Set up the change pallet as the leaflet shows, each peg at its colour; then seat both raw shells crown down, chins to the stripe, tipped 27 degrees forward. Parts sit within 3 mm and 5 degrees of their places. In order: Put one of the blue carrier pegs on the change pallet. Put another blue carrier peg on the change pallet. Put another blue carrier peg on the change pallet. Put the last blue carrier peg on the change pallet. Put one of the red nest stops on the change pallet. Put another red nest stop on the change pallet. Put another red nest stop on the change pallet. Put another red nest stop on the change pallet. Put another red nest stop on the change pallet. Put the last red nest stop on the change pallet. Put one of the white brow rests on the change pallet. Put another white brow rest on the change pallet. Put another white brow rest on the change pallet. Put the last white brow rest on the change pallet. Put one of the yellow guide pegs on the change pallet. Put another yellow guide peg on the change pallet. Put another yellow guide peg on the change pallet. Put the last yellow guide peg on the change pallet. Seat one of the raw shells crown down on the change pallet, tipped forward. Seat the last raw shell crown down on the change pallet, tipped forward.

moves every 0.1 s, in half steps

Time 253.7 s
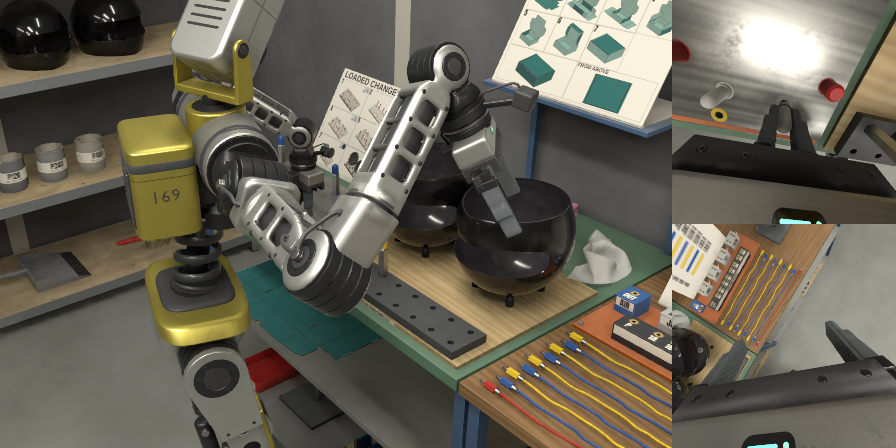C528 R556616483549587490480500402110e493618451 L478723692500600500559500419017e417629698

L500524500
L502526499e515502503
L500518500
hold
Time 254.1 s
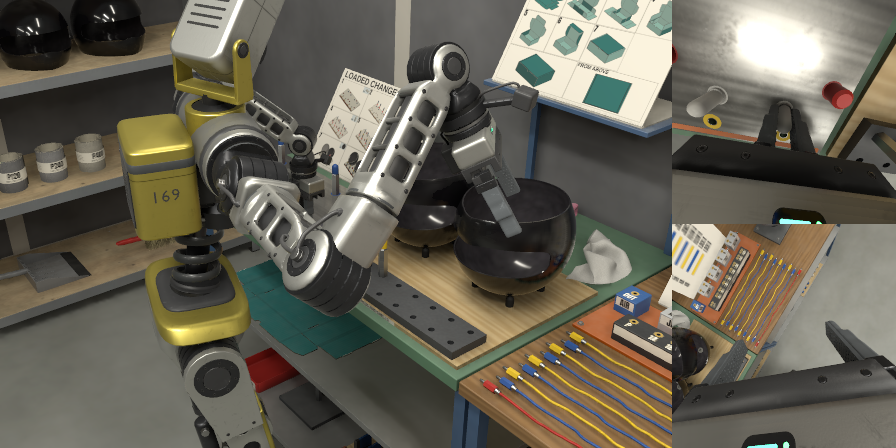C528 R556616483549587490480500402110e493618451 L478727692500600500559500419017e419630698

L500504500
hold
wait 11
L500504500500500500519
hold
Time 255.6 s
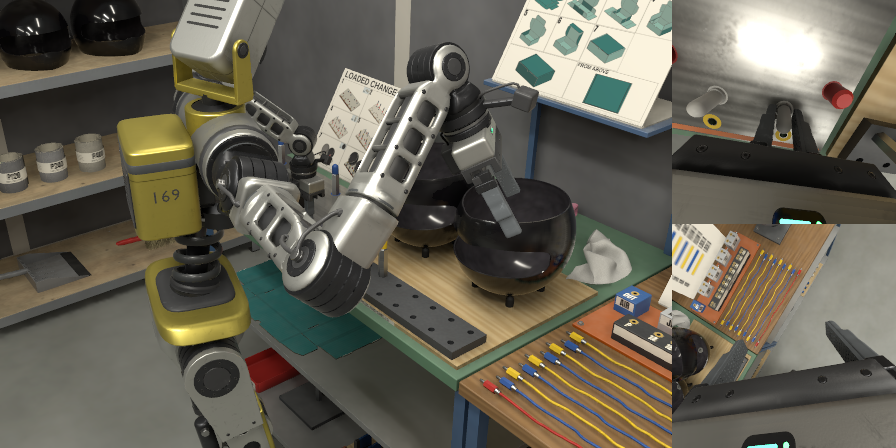C528 R556616483549587490480500402110e493618451 L478728692500600500559500419035e419630698

hold
hold
hold
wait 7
L499476498
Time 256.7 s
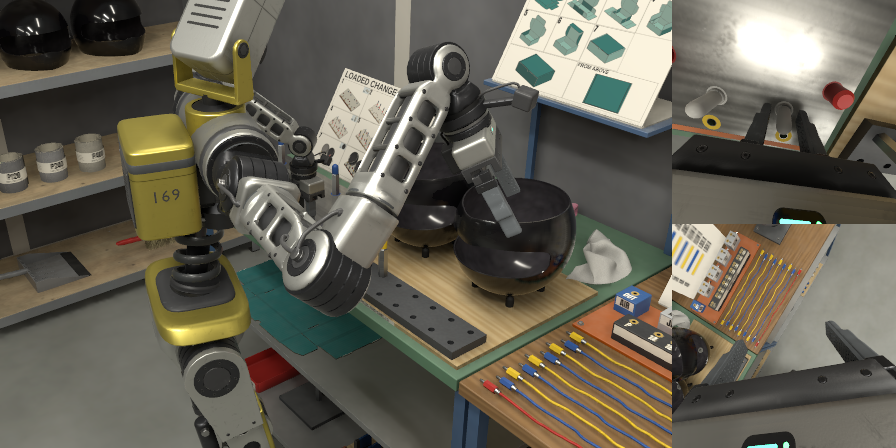C528 R556616483549587490480500402110e493618451 L478728692500600500559500419036e420630698

L499448498
L501420494
L505402486502498499500
L511404466505494496500
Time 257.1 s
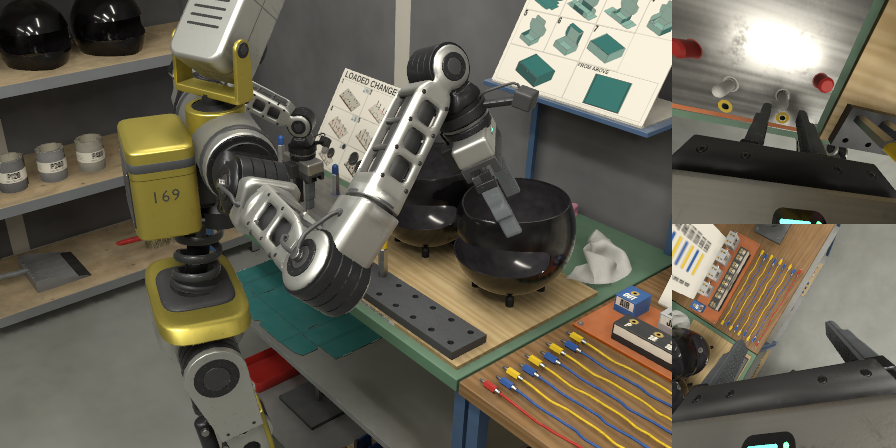C528 R556616483549587490480500402110e493618451 L478712690500600501559500419036e413626697

L520420444505492493500
L534446423505492493500
L544468407507490492500
L549486401507490492500
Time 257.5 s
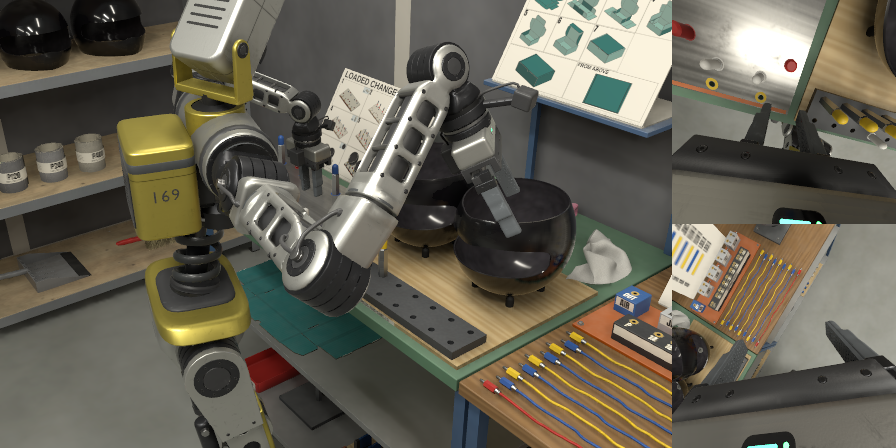C528 R556616483549587490480500402110e493618451 L484699675506600506564501423036e416626698

L548496399507490492500
L549502398507490492500e611530502
L551504399508490491500e625528491
L552506401508490491500
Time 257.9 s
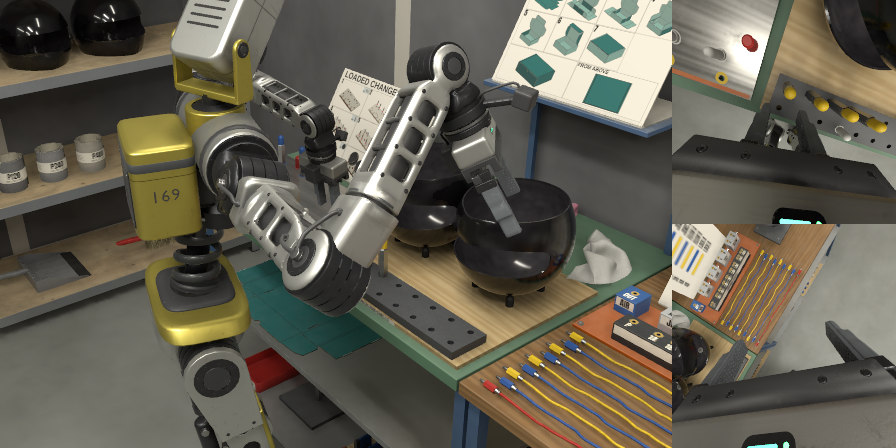C528 R556616483549587490480500402110e493618451 L495699653511599512570501428036e440632698

L552510401507490492500
L549514401507490492500
L549518403508492491500
L547526405508492491500e608540423
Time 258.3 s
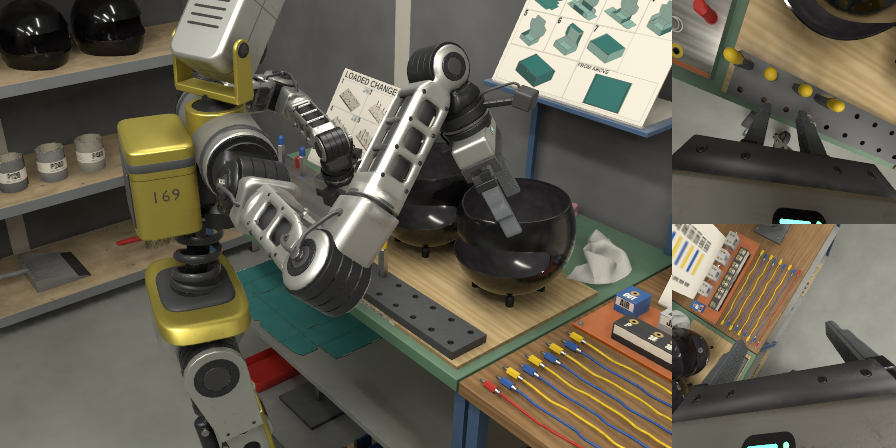C528 R556616483549587490480500402110e493618451 L505702632516597519575501433036e467642687

L542536414508492491500e589538422
L529542439505494493500e554536440
L514542469502498496500e523528467
L505528491
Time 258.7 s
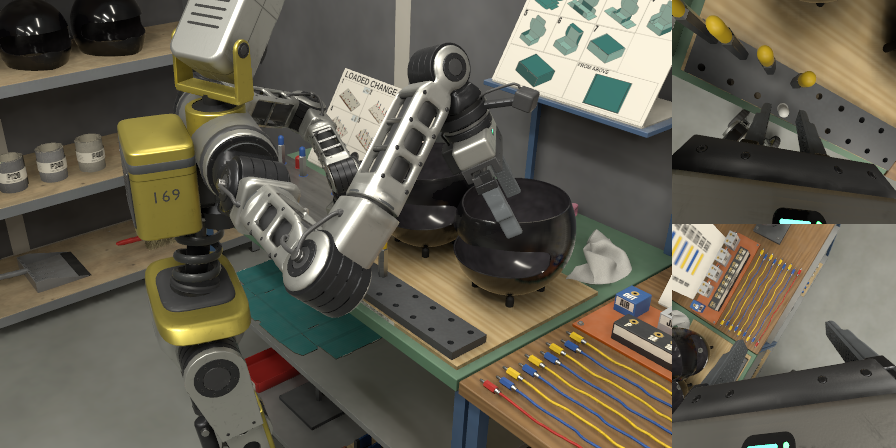C528 R556616483549587490480500402110e493618451 L512710619519595524578501437036e480649674

L502510499499500498500
hold
hold
L500500500
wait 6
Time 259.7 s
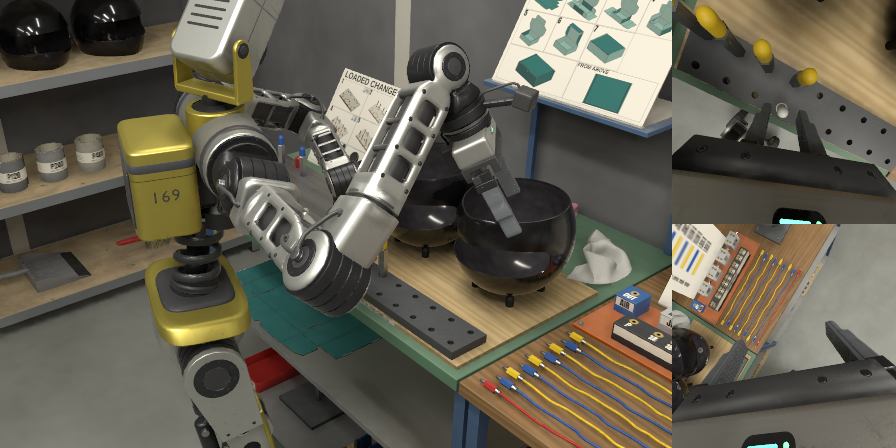C528 R556616483549587490480500402110e493618451 L512712619520595524578500437036e480650674

L500520500
L501540502
L500552500
L500552500
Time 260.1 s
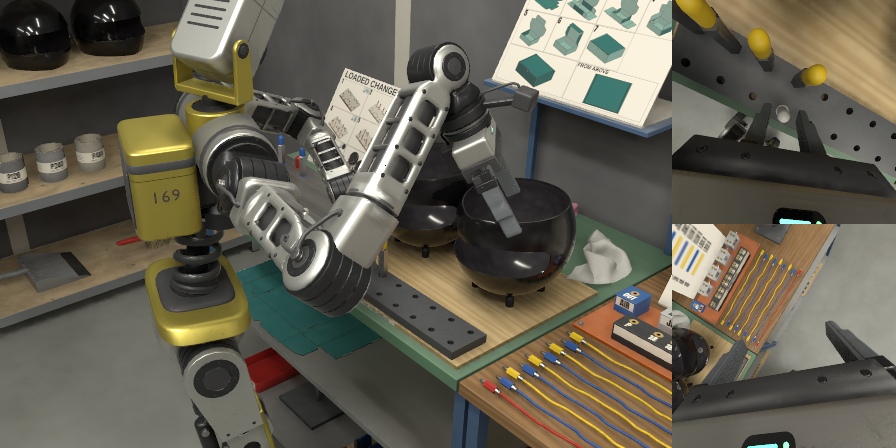C528 R556616483549587490480500402110e493618451 L512719619519595524578500437036e479653673

L500540500
L500526500
hold
hold
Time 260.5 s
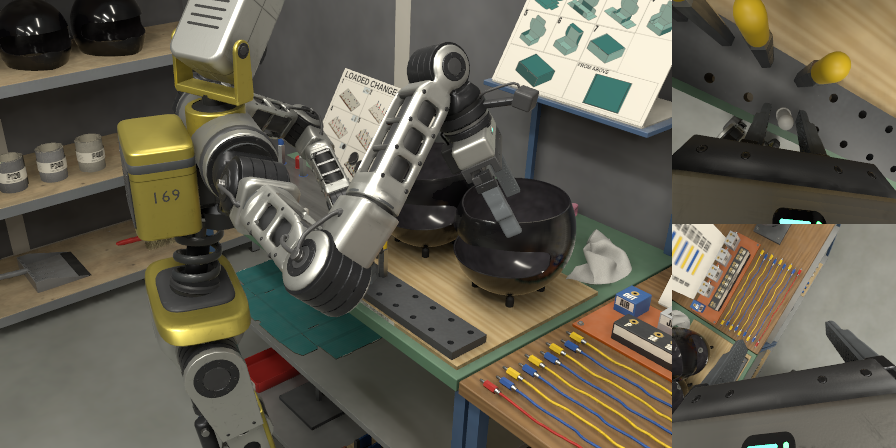C528 R556616483549587490480500402110e493618451 L512725619519595524578500437036e478656672

L500500500
hold
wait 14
L500500500500500500464
hold
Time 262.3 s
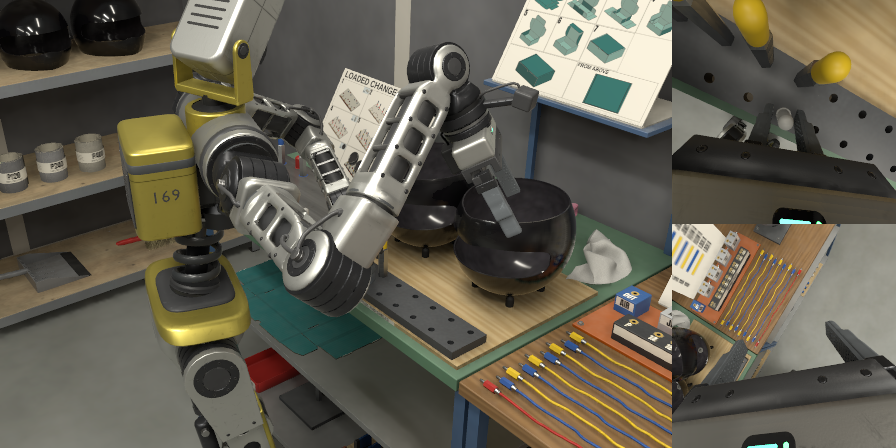C528 R556616483549587490480500402110e493618451 L512725619520595524578500437017e478656672

hold
hold
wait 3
L500474500e508482504
L500448503
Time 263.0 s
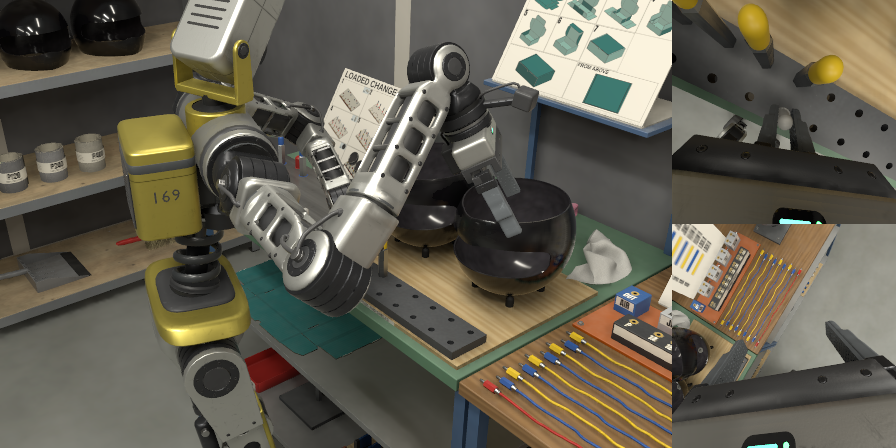C528 R556616483549587490480500402110e493618451 L512721619520595524578500437016e478655672

L490434516497500502500
L479438534492500506500
L464448558489500509500
L451458577489500511500
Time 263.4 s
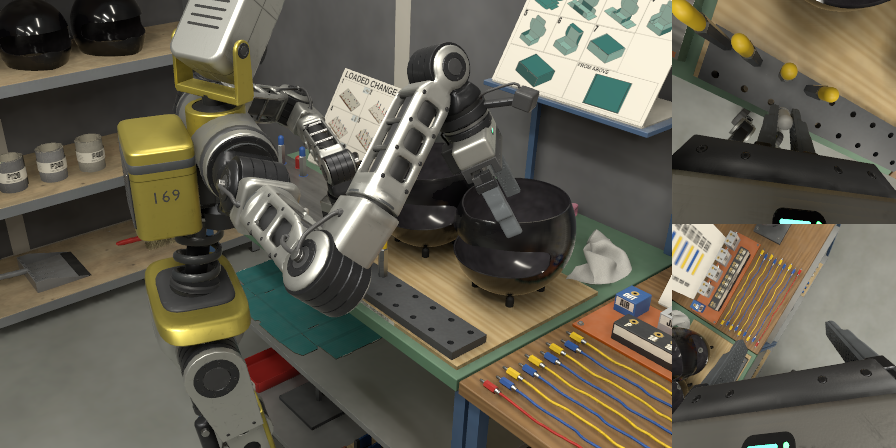C528 R556616483549587490480500402110e493618451 L506709628515597518577500437016e472647682

L445468586489500511500e400450573
L445474589489500509500
L444478590491500507500
L444480590492500509500
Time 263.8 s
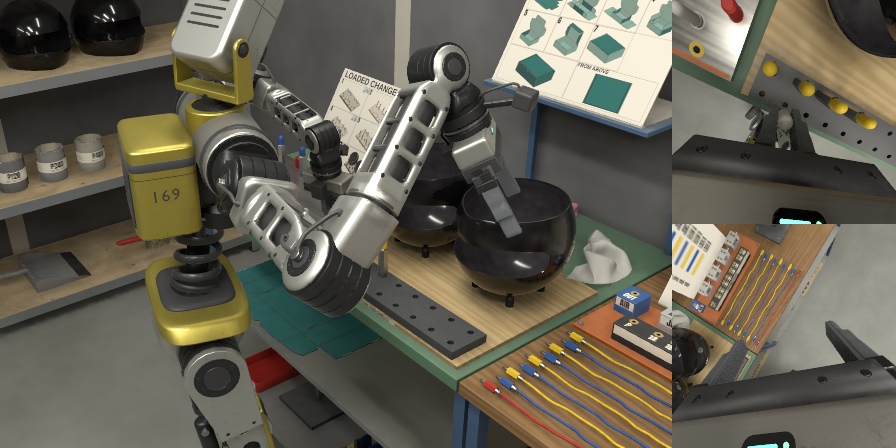C528 R556616483549587490480500402110e493618451 L494703647509599510577499437016e448637696

L445482592493498508500
L445484592495498507500
L443486593495500504500
L443486593497500502500
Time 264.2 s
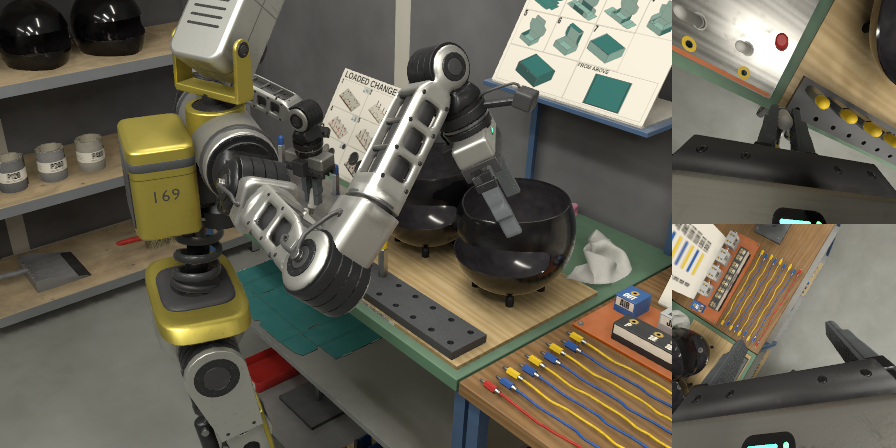C528 R556616483549587490480500402110e493618451 L482700667505600506578499437016e422628699

L443486593497500502500
L445488592
L444490594500500503500
L443490593e432480472
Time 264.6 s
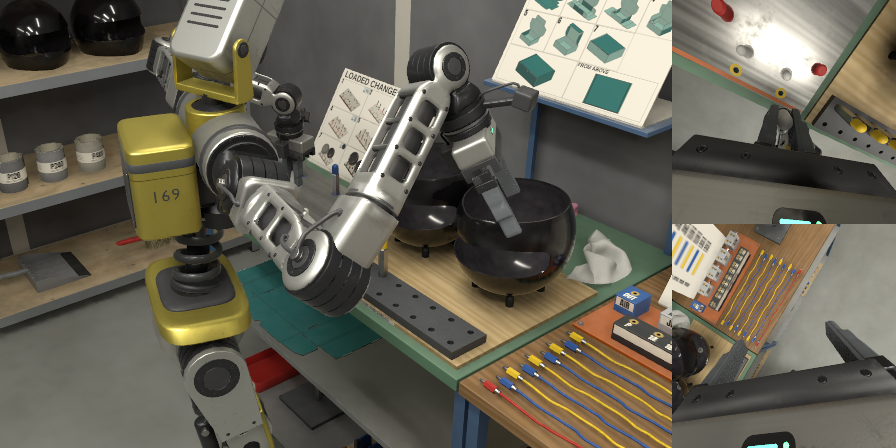C528 R556616483549587490480500402110e493618451 L472698685504600504578500437016e402621694

L443490593e439490471
L443492593e451488473
L444492594502500499500e460486475
L444494594e468488479
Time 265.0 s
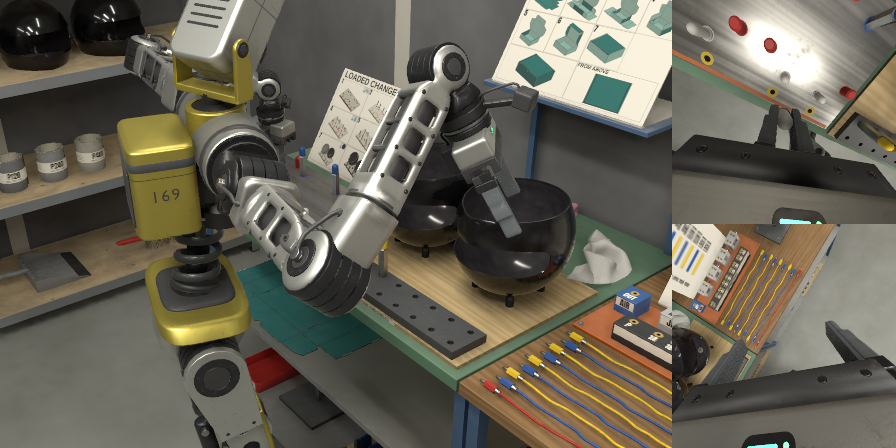C528 R556616483549587490480500402110e493618451 L459696707504600504578499437016e391618688

L444494594504500499500e474494483
L444496594506500498500e478494484
L444500594506500495500e483498488
L444502594506500495500
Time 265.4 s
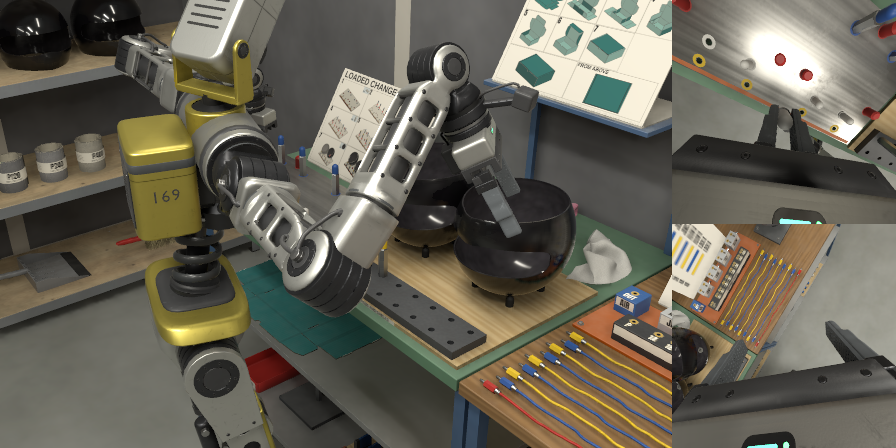C528 R556616483549587490480500402110e493618451 L447695728507599508578499437016e386617685

L444504594509500495500
L444510594509502495500
L446516593509500493500
L448522592511500491500
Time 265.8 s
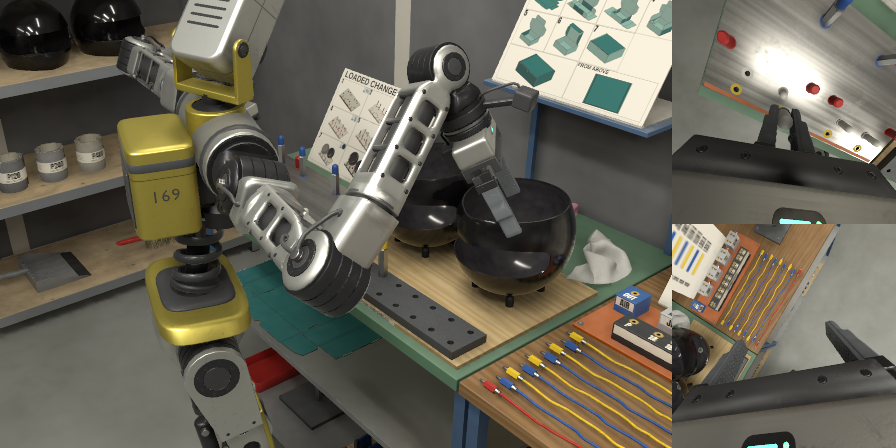C528 R556616483549587490480500402110e493618451 L435698748512598514578499437016e387618686

L449538588514500492500
L456552580513500490500
L465568563511500491500
L476578544509500493500
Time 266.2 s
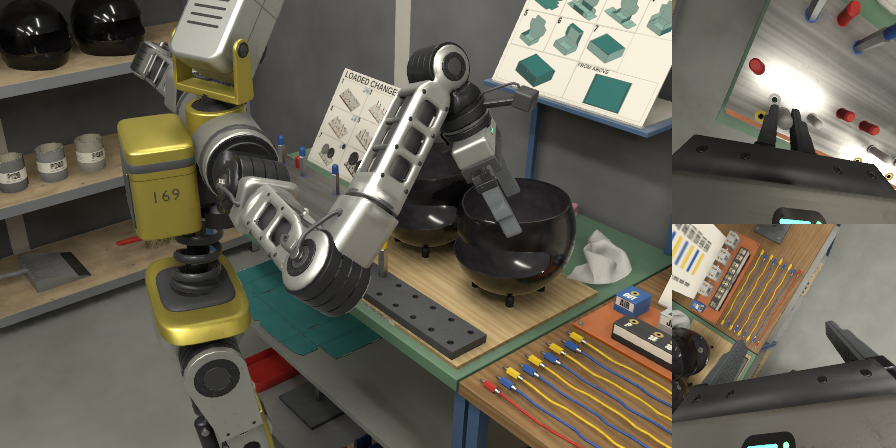C528 R556616483549587490480500402110e493618451 L426710763519596521578499437016e394623690

L488572527508500497500
L495558514
L498536504503500500500
hold
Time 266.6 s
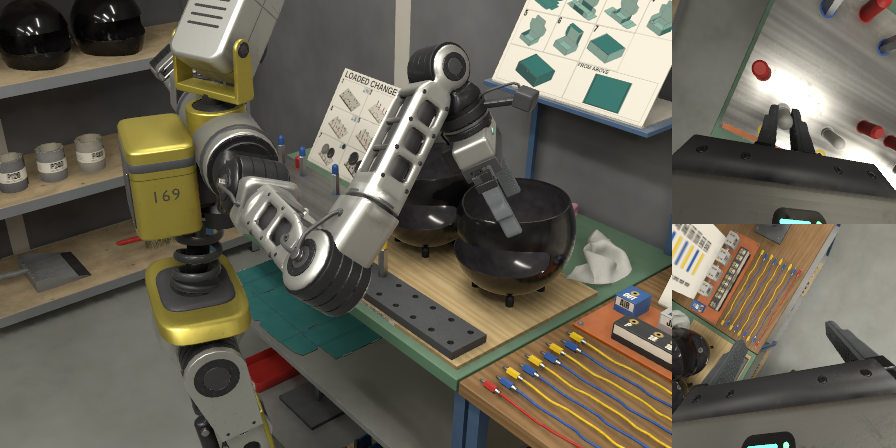C528 R556616483549587490480500402110e493618451 L425720766519595524578500437016e404626695

hold
hold
hold
hold
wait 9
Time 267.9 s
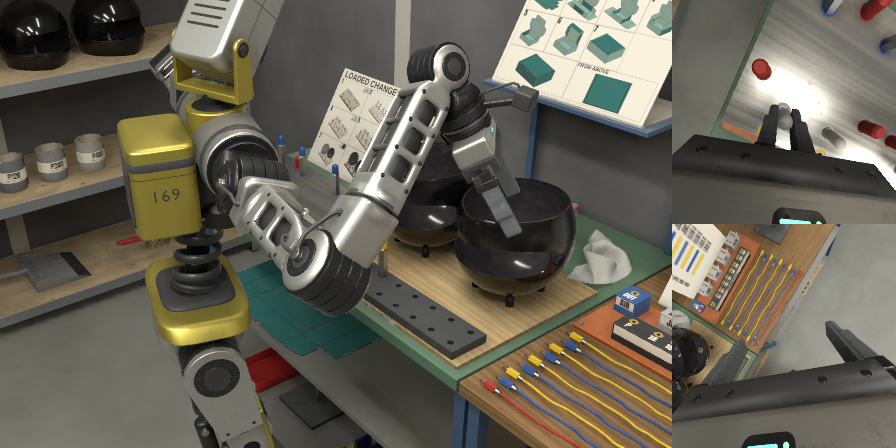C528 R556616483549587490480500402110e493618451 L425720766519595524578500437016e404626695

L503508500
L504514502
L503520500
L498520501
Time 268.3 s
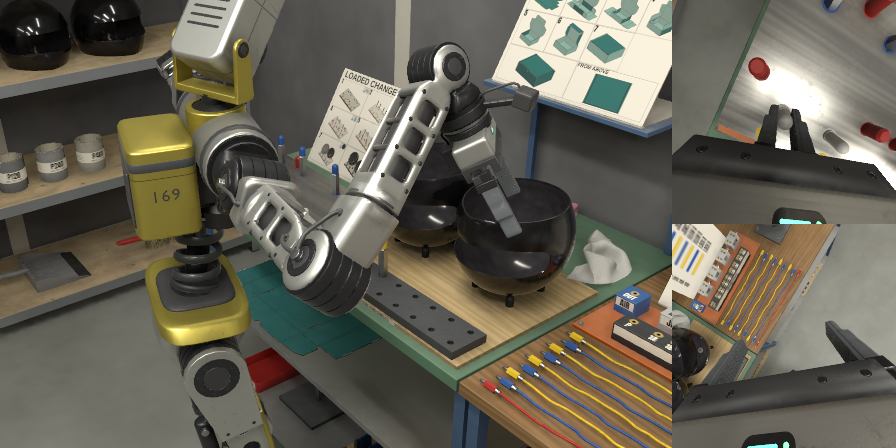C528 R556616483549587490480500402110e493618451 L426724766519595524578500437016e407627696

L500516503
L501514502
L501514502
L501514502
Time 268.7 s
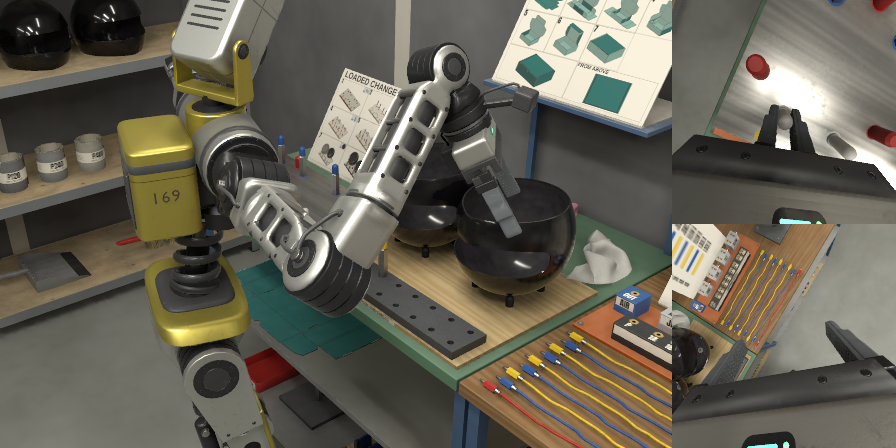C528 R556616483549587490480500402110e493619451 L426727766519595524578500437016e411628697

L500510500
hold
hold
hold
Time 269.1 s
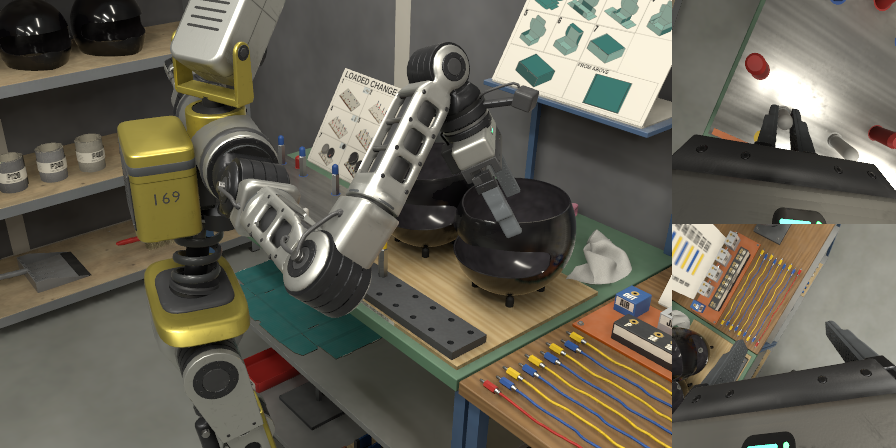C528 R556616483549587490480500402110e494619451 L426727766519595524578500437016e411629697

hold
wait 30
L501504502500500500519
hold
hold
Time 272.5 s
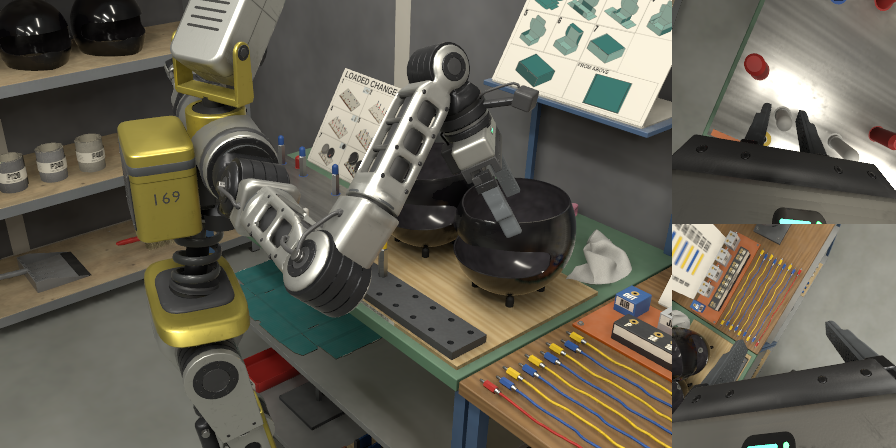C528 R556616483549587490480500402110e494619451 L426728766519595524578500437035e411630697

hold
hold
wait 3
L500478497
L501452494
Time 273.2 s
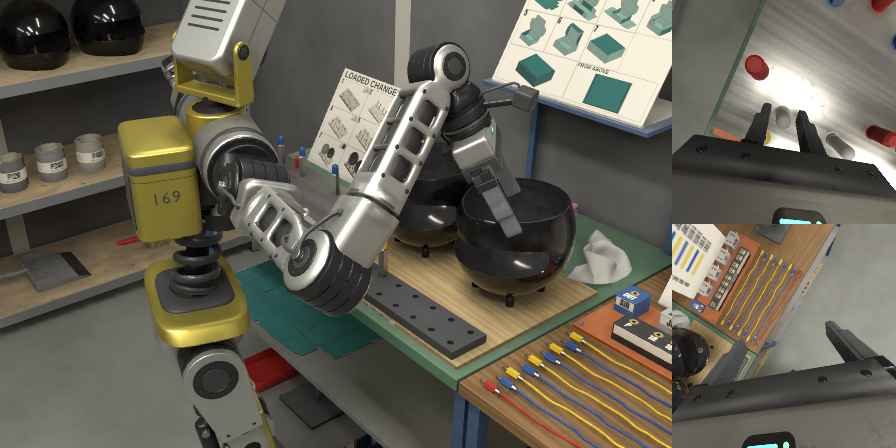C528 R556616483549587490480500402110e494619451 L426725766519595524578500437035e410629696

L502430486
Re502500499 L503418478498502501500e432454472
L509420460498504504500
L523430436497506505500
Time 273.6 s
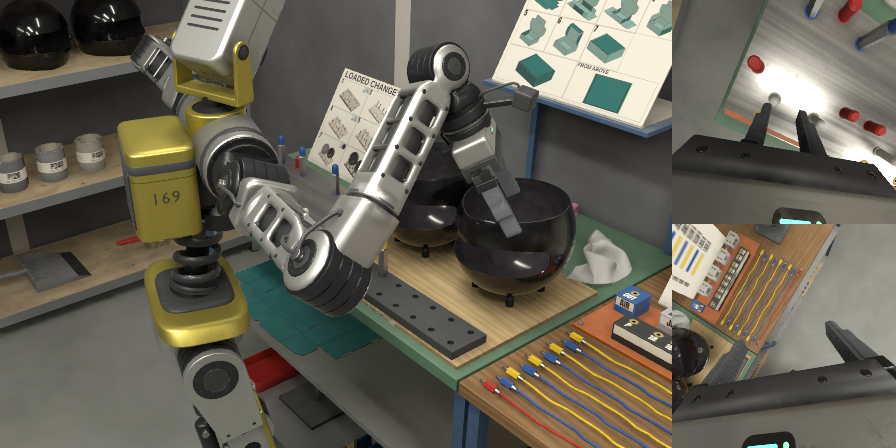C528 R556616483549587490480500402110e494619451 L427708759518596523577501436035e395619691

L541446420495506507500
L549462411495506507500
L556476410494506505500
L561482409494506505500
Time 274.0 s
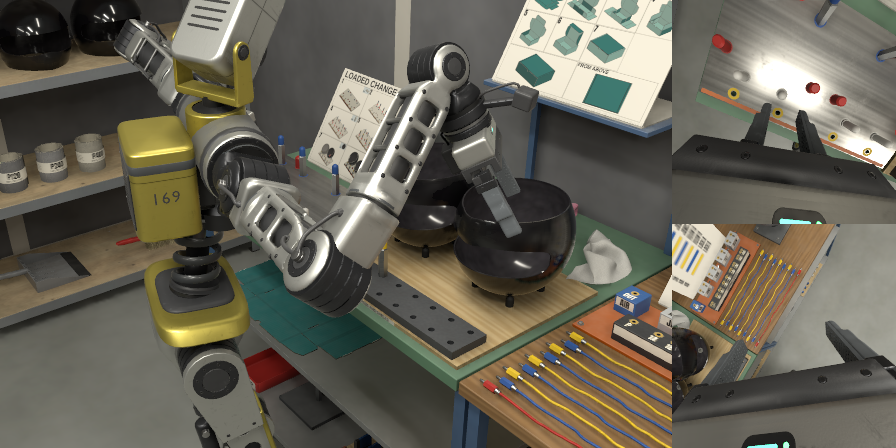C528 R556616483549587490480500402110e494619451 L438700741515597520574502433035e388609685

L564486409492506506500
L565486411492506506500e503496500
L566488413492506503500
L567488414492506503500
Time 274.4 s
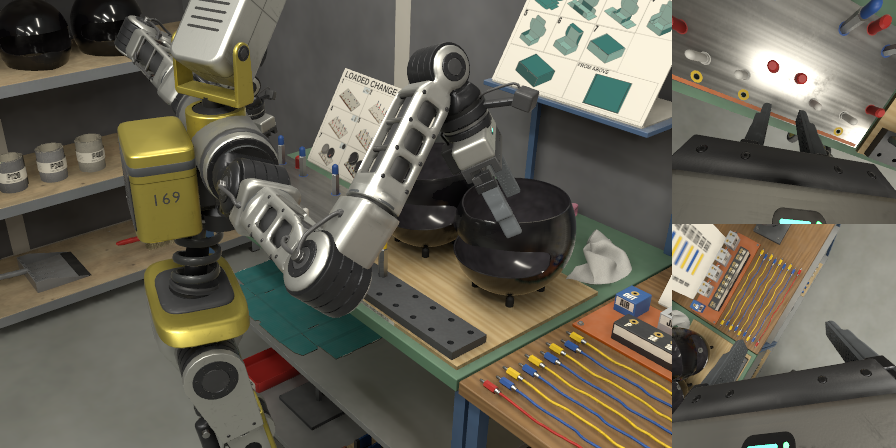C528 R556616483549587490480500402110e494619451 L450697724512598515571502430035e389607685

L569488416494506505500
L570490414494506505500
L570490414494506505500
L569490416494506505500
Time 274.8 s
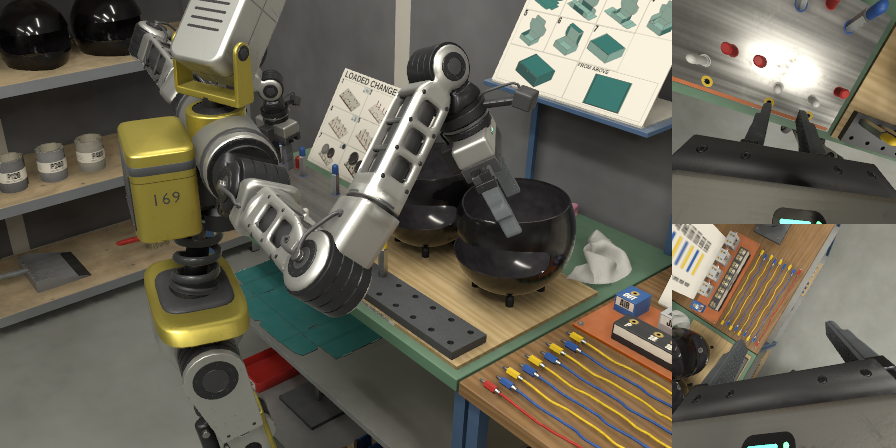C528 R556616483549587490480500402110e494619451 L467694703508599510568502426035e395611689

L569490416494506505500
L569492416494506505500
L569492416495506504500
L569494416495506504500
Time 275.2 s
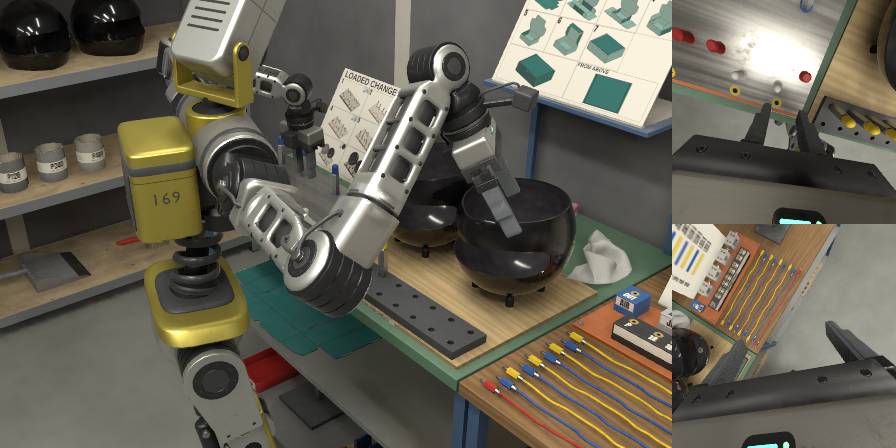C528 R556616483549587490480500402110e494619451 L481692685505600507564502423035e407622696

L569498416494506505500
L567502414495506507500e598564515
L562510413495506507500e601556505
L557520417494506505500
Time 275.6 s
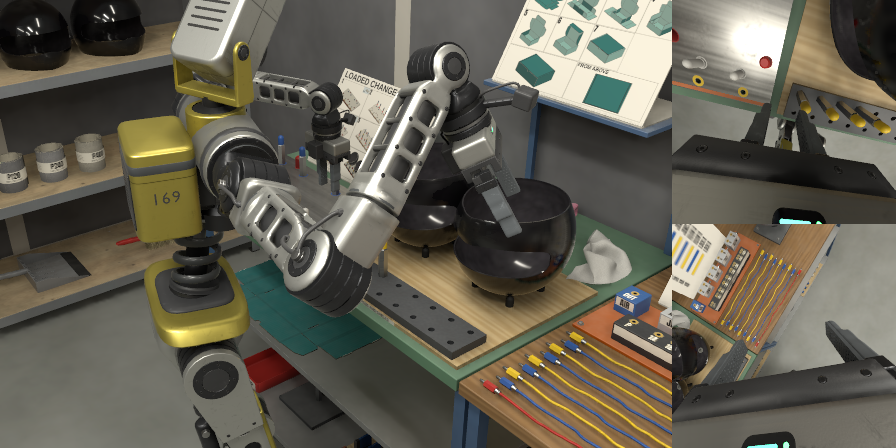C528 R556616483549587490480500402110e494619451 L493693669501600503561502421035e427635699

L542534437495504504500
L522540463497504502500
L508530484
hold
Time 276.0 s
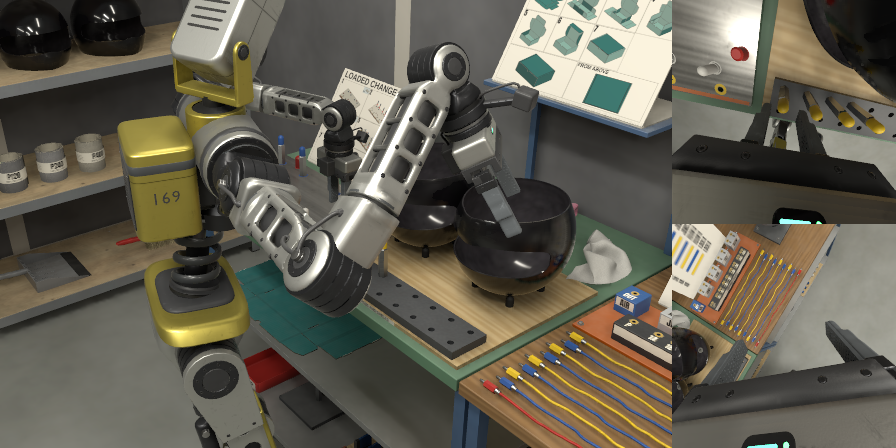C528 R556616483549587490480500402110e494619451 L499700660499600501559501419035e438643697

L500502500
hold
hold
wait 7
L497526500
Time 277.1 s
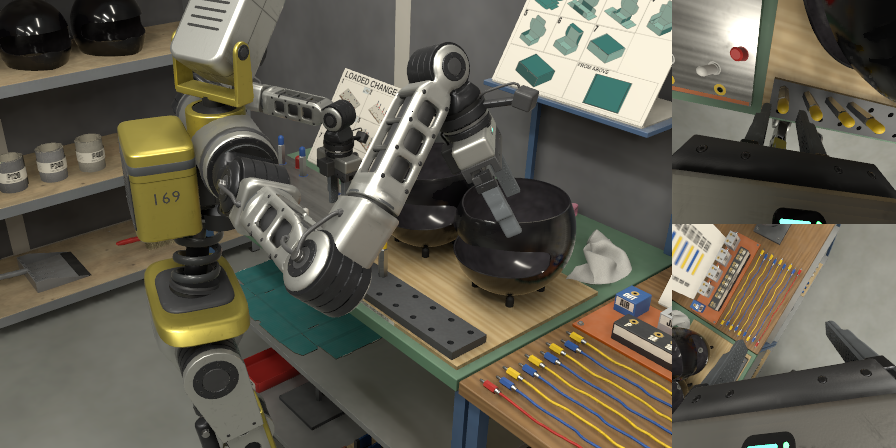C528 R556616483549587490480500402110e494619451 L499700660500600501559501419035e438643697

L494552499
L494570499
L498570501
L498554501
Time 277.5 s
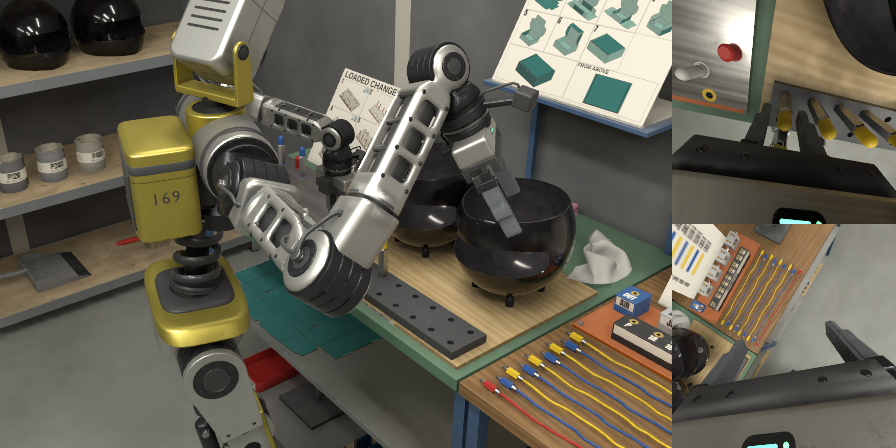C528 R556616483549587490480500402110e494619451 L498713660499600501559501419035e437647695

L498534501
L500516500
hold
hold
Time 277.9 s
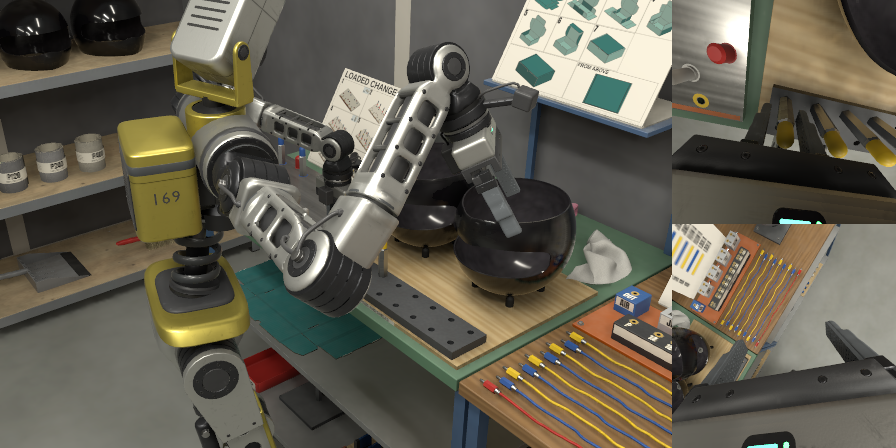C528 R556616483549587490480500402110e494619451 L498718660499600501559501419035e437649695

hold
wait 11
L500500500500500500464
hold
hold
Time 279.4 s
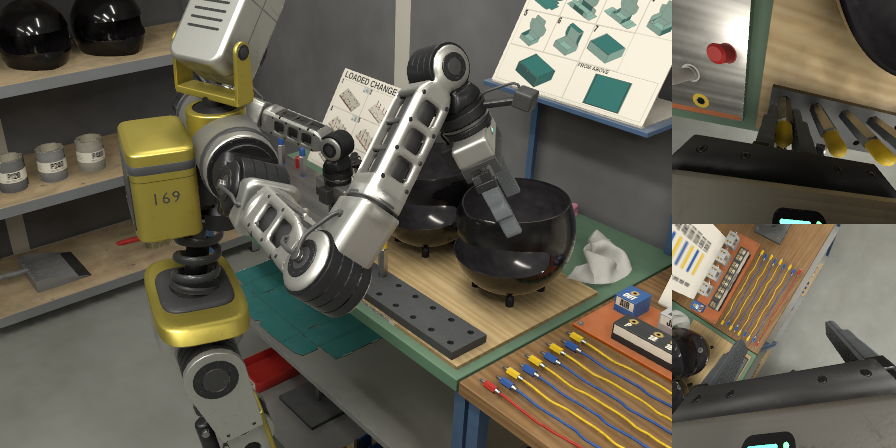C528 R556616483549587490480500402110e494619451 L498718660500600501559501419019e437649695

hold
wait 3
L500474500
L497448502
L487436515
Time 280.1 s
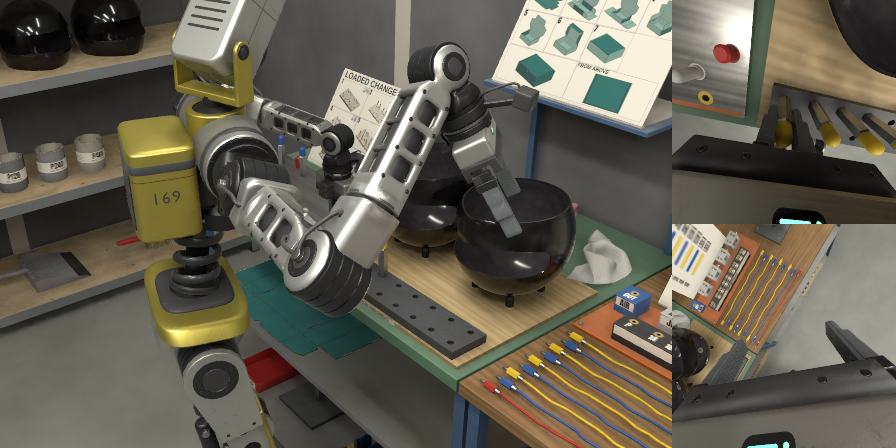C528 R556616483549587490480500402110e494619451 L498712660500600501559501419019e436647696

L472440532
L452452555
L436468573
L426480581500500500500
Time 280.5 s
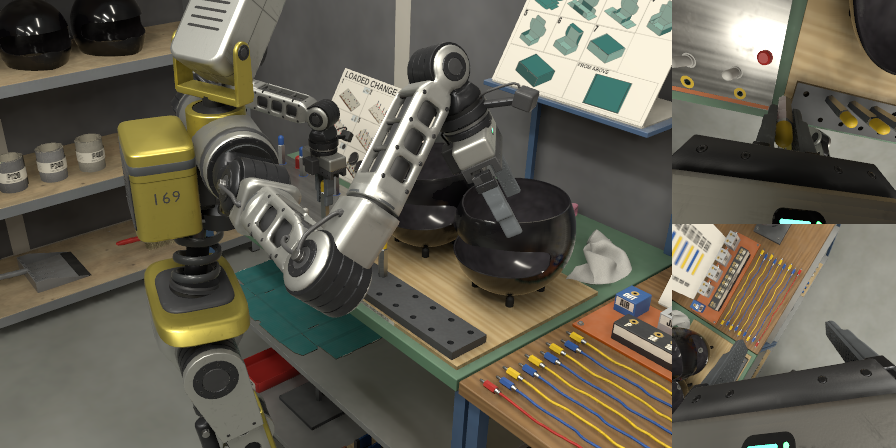C528 R556616483549587490480500402110e494619451 L488702671500600501559501419019e423635698

L424488585
L424492585
L424496585
L425498586
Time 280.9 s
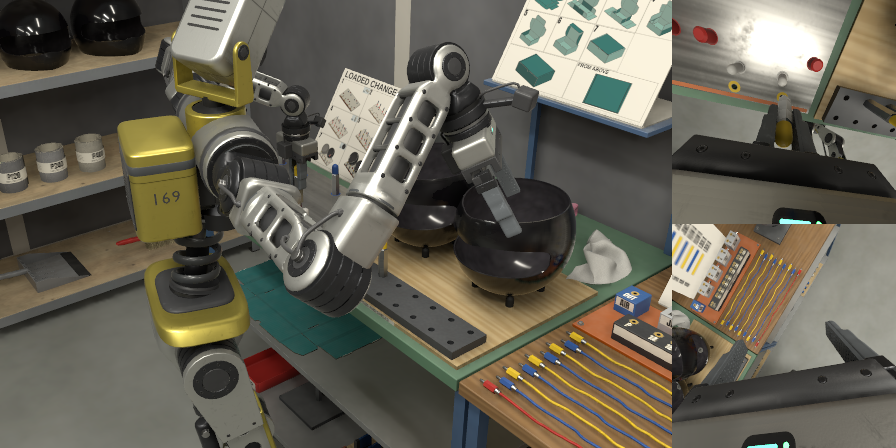C528 R556616483549587490480500402110e494619451 L472700689500600501559500419019e405620695

L425500586e449454474
L424502585
L424502585
L424504585
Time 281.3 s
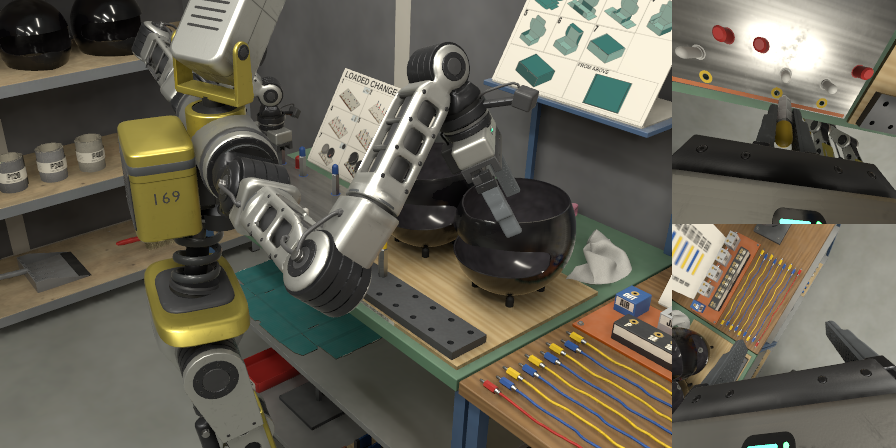C528 R556616483549587490480500402110e494619451 L456701707500600500559500419019e396611690

L427506585
L425512586
L424516585
L428526580
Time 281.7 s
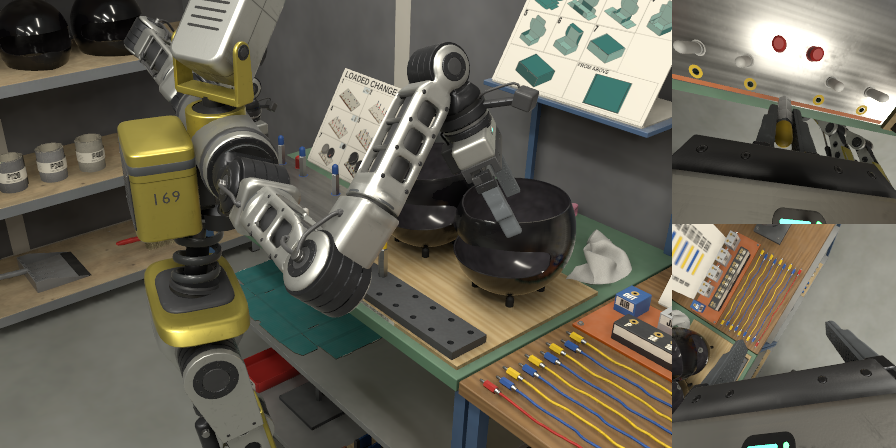C528 R556616483549587490480500402110e494619451 L440703726500600500559500419019e393608688

L437534572
L457542552
L477542529503500500500
L490528510
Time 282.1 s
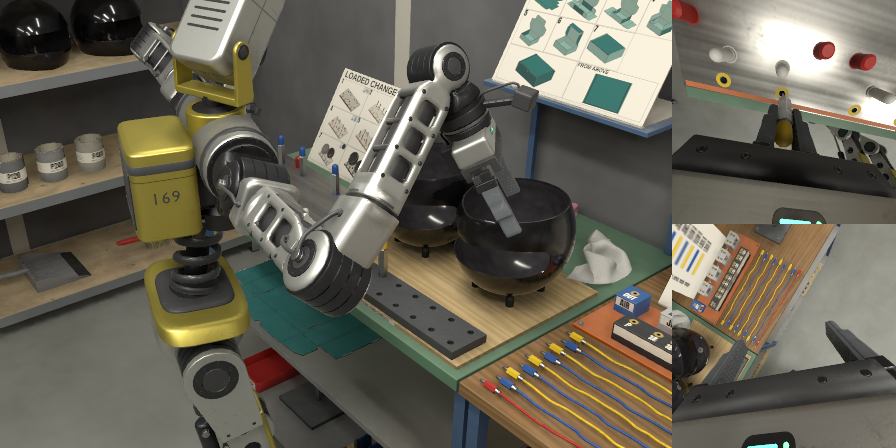C528 R556616483549587490480500402110e494619451 L431712737500600501559501419019e396613691

hold
hold
hold
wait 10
L500508500
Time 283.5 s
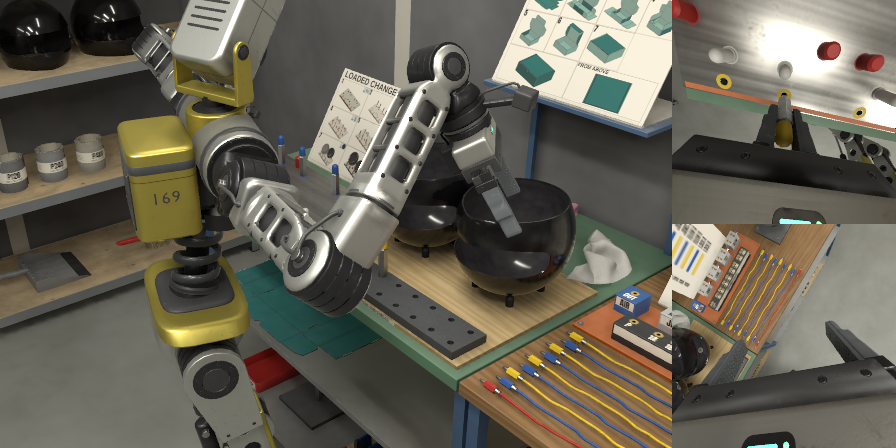C528 R556616483549587490480500402110e494619451 L430713738500600501559501419019e397613691

L501516502
L500520500
L500522500
L500524500
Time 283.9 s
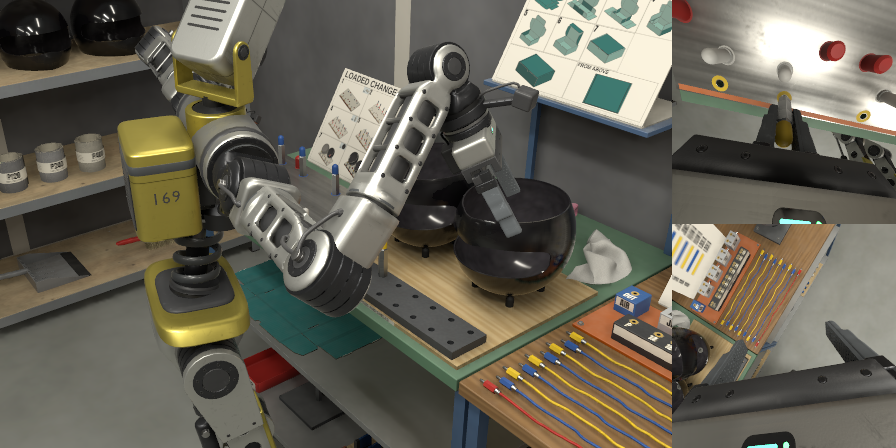C528 R556616483549587490480500402110e494619451 L430717738500600501559501419019e398615692

L500526500
L500518500
hold
hold
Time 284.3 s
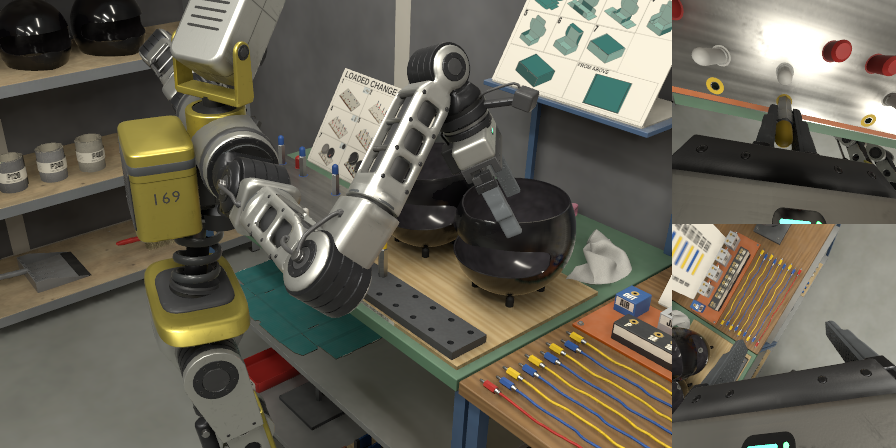C528 R556616483549587490480500402110e494619451 L430720738500600501559501419019e400617693

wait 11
L500504500500500500517
hold
hold
hold
hold
hold
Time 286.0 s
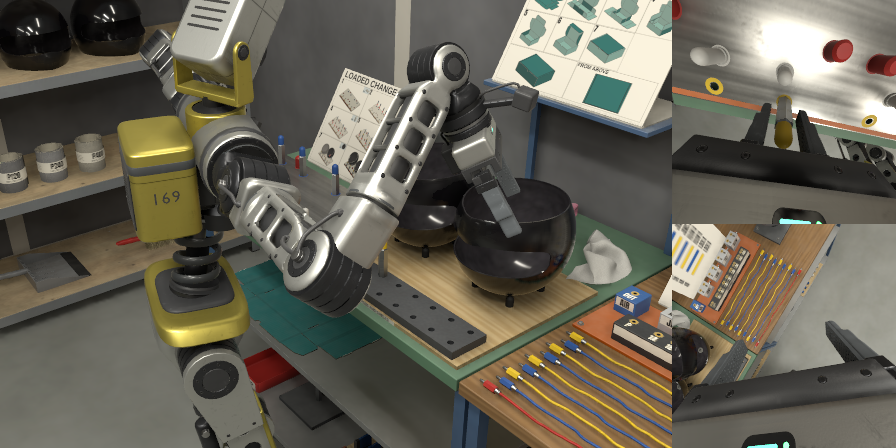C528 R556616483549587490480500402110e494619451 L430721738500600501559501419036e400617693

hold
L500496500
L500476500
L500452500
L500422500
